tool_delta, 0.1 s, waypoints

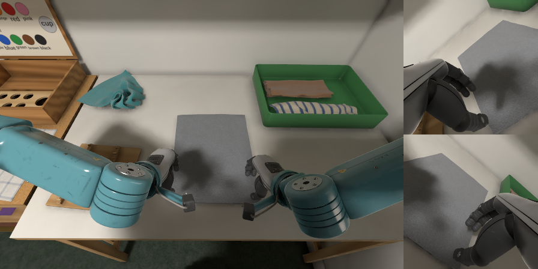R 129 469 211, -10 99 6, 1 -6 100, 45, tips 15 17 124, 21 77 126, 4 77 125. L -73 448 214, 11 99 4, 0 4 -100, 45, tips 15 -17 124, 21 -77 125, 4 -77 125. Base. Head 0 52. Camera 520, 0 78 62, 100 0 0

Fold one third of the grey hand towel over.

R500496506501495500499t500500500i500498500m500499500 L506505518500500500499t500500500i500500500m500500500 B500500500 E500502
